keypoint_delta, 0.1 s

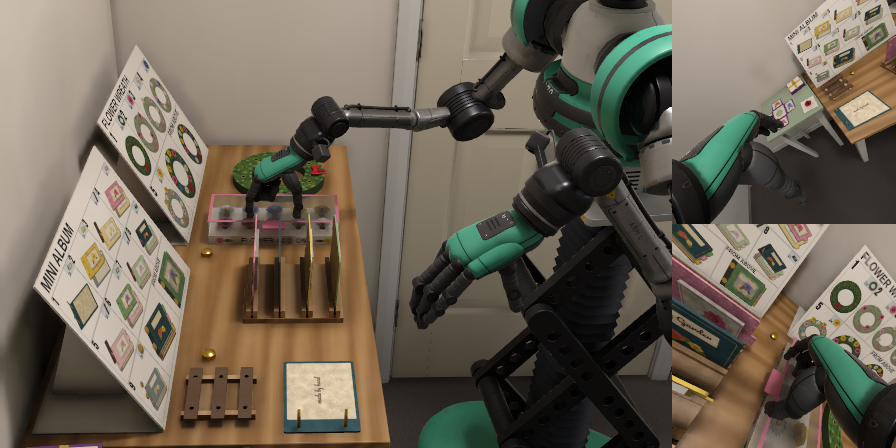R -94 840 1433, -1 100 -1, -100 -1 -5, 50, tips 15 2 124, 15 91 126, 6 44 74, -10 40 66, -22 39 59. L 176 598 816, 0 100 0, 99 0 11, 96, tips 15 12 123, 21 -106 124, 4 -106 125, -13 -107 122, -28 -104 102. Base. Camera 924, 2 52 86, 100 -3 0

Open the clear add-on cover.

R501515497487501499514501502t500513500i500491499m500500500r500500501l500500500 L500500500 B500500500
